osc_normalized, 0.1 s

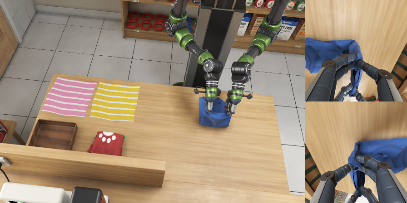R 453 -33 132, 28 8 -96, -96 1 -28, 0, tips 0 -5 141, 12 7 144, -12 8 144. L 451 72 133, 28 -8 -96, 96 4 28, 0, tips 0 7 142, 12 -8 145, -12 -7 144. Base. Camera 1259 -281 1356, -56 -3 -83, -11 99 4

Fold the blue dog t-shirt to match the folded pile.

[-0.039, 0.001, 0.008, 0.000, -0.012, -0.003, 1.00, 0.000, 0.000, 0.000, 0.000, 0.000, 0.000, 0.000, 0.000, 0.000, -0.039, -0.001, 0.008, 0.001, -0.013, 0.000, 1.00, 0.000, 0.000, 0.000, 0.000, 0.000, 0.000, 0.000, 0.000, 0.000, 0.000, 0.000, 0.000]
